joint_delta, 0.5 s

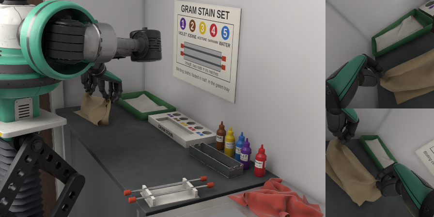R joints 85 3 -103 92 -137 78 -87, 443 137 942, 1 -1 -100, 100 10 1, 0, tips 18 49 120, 24 60 125, 4 53 124, -12 52 122, -27 54 109. L joints 8 39 -1 109 38 -73 8, 488 321 930, -1 -1 -100, -99 11 1, 0, tips 14 -56 118, 23 -51 123, 3 -58 126, -13 -52 122, -28 -54 110. Torso joints 335. Base. Camera -574 -1107 1422, 70 65 -31, 69 -73 1

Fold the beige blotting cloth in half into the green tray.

R477488462427443440502500t501521488i496481492m500495497r500500500l500500500 L536460465417474588474501t505486491i497512494m501511495r500500500l500500500 B500500500
